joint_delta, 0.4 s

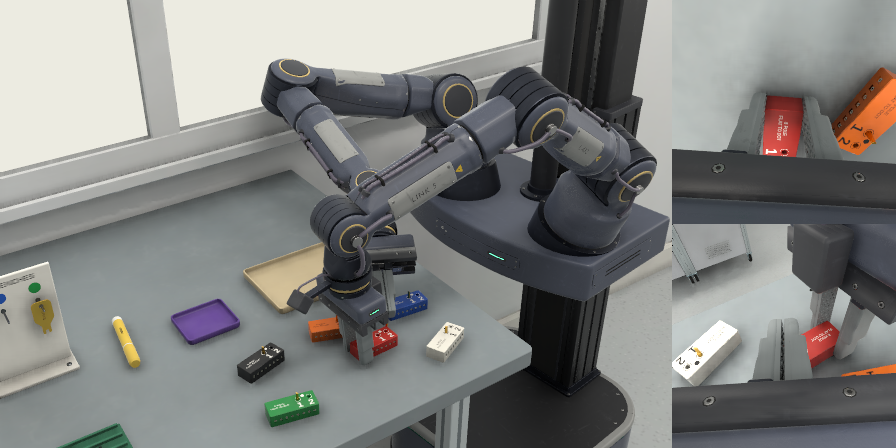R joints 14 71 55 103 25 -23 84, 544 150 61, 53 76 -37, 82 -57 -1, 1. L joints -10 57 -4 57 -17 75 9, 603 150 15, -11 1 -99, -9 -100 0, 29. Torso joints 410. Camera 1216 872 784, -54 -67 -50, -77 64 -3

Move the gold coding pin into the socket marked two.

R503506503500502496495499 L500501500500500499500471
